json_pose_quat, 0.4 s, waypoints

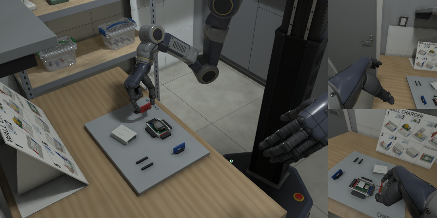R 421 -291 899, 8 42 -91, 97 -26 -3, 24, tips 15 19 124, 15 71 125, 6 44 67, -10 40 60, -21 39 54. L 516 183 1122, 12 -65 -75, -99 -10 -7, 96, tips 15 12 123, 21 -106 124, 4 -106 125, -13 -107 122, -28 -104 102. Base. Camera 1041 339 1605, -58 -51 -64, -64 77 -3
{"right": {"position": [0.421, -0.291, 0.899], "rotation": [0.145, -0.777, -0.591, -0.161], "gripper": 0.024, "thumb": [0.015, 0.019, 0.124], "index": [0.015, 0.071, 0.125], "middle": [0.006, 0.044, 0.067], "ring": [-0.010, 0.040, 0.060], "little": [-0.021, 0.039, 0.054]}, "left": {"position": [0.516, 0.183, 1.122], "rotation": [0.211, 0.685, -0.638, 0.282], "gripper": 0.096, "thumb": [0.015, 0.012, 0.123], "index": [0.021, -0.106, 0.124], "middle": [0.004, -0.106, 0.125], "ring": [-0.013, -0.107, 0.122], "little": [-0.028, -0.104, 0.102]}, "base": [0.000, 0.000, 0.000]}

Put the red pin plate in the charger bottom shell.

{"right": {"position": [0.443, -0.208, 0.894], "rotation": [0.169, -0.779, -0.586, -0.149], "gripper": 0.009, "thumb": [0.016, 0.036, 0.120], "index": [0.017, 0.054, 0.120], "middle": [0.006, 0.044, 0.064], "ring": [-0.010, 0.041, 0.057], "little": [-0.021, 0.040, 0.052]}, "left": {"position": [0.517, 0.184, 1.122], "rotation": [0.211, 0.685, -0.638, 0.283]}}
